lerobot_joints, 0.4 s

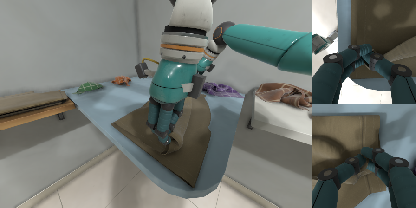R joints 76 32 -18 60 46 -76 60, 742 -182 38, 47 26 -84, 72 -67 20, 0, tips 0 -5 146, 12 3 147, -12 7 147. L joints 121 30 -98 112 -90 72 67, 369 -19 18, 9 10 -99, 77 -64 1, 0, tips 0 6 146, 12 4 145, -12 -4 148. Torso joints 423. Base. Head 0 25. Camera 194 0 168, 91 0 -42, 0 -100 0
{"right_j1.pos": 76.4, "right_j2.pos": 31.9, "right_j3.pos": -17.5, "right_j4.pos": 60.3, "right_j5.pos": 45.9, "right_j6.pos": -75.7, "right_j7.pos": 60.0, "right_grip.pos": 0, "right_thumb_x.pos": 0.0, "right_thumb_y.pos": -4.7, "right_thumb_z.pos": 146.1, "right_index_x.pos": 11.5, "right_index_y.pos": 3.3, "right_index_z.pos": 147.2, "right_middle_x.pos": -11.5, "right_middle_y.pos": 6.7, "right_middle_z.pos": 147.5, "left_j1.pos": 121.4, "left_j2.pos": 30.1, "left_j3.pos": -98.1, "left_j4.pos": 112.2, "left_j5.pos": -90.0, "left_j6.pos": 72.3, "left_j7.pos": 66.9, "left_grip.pos": 0, "left_thumb_x.pos": 0.0, "left_thumb_y.pos": 6.0, "left_thumb_z.pos": 145.7, "left_index_x.pos": 11.5, "left_index_y.pos": 3.7, "left_index_z.pos": 145.0, "left_middle_x.pos": -11.5, "left_middle_y.pos": -4.4, "left_middle_z.pos": 148.2, "t1.pos": 423.1, "forward.pos": 0.0, "left.pos": 0.0, "turn_left.pos": 0.0, "pan.pos": -0.1, "tilt.pos": 25.0}

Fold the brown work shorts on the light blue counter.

{"right_j1.pos": 71.3, "right_j2.pos": 34.3, "right_j3.pos": -14.1, "right_j4.pos": 64.4, "right_j5.pos": 48.5, "right_j6.pos": -71.7, "right_j7.pos": 56.9, "right_grip.pos": 0, "right_thumb_x.pos": 0.0, "right_thumb_y.pos": 25.5, "right_thumb_z.pos": 126.0, "right_index_x.pos": 11.5, "right_index_y.pos": -21.0, "right_index_z.pos": 133.0, "right_middle_x.pos": -11.5, "right_middle_y.pos": -17.2, "right_middle_z.pos": 134.1, "left_j1.pos": 125.3, "left_j2.pos": 22.7, "left_j3.pos": -99.4, "left_j4.pos": 111.6, "left_j5.pos": -89.7, "left_j6.pos": 76.1, "left_j7.pos": 73.9, "left_grip.pos": 0, "left_thumb_x.pos": 0.0, "left_thumb_y.pos": -23.3, "left_thumb_z.pos": 126.5, "left_index_x.pos": 11.5, "left_index_y.pos": 22.3, "left_index_z.pos": 133.2, "left_middle_x.pos": -11.5, "left_middle_y.pos": 23.0, "left_middle_z.pos": 132.6, "t1.pos": 423.6, "forward.pos": 0.0, "left.pos": 0.0, "turn_left.pos": 0.0, "pan.pos": 0.0, "tilt.pos": 25.0}
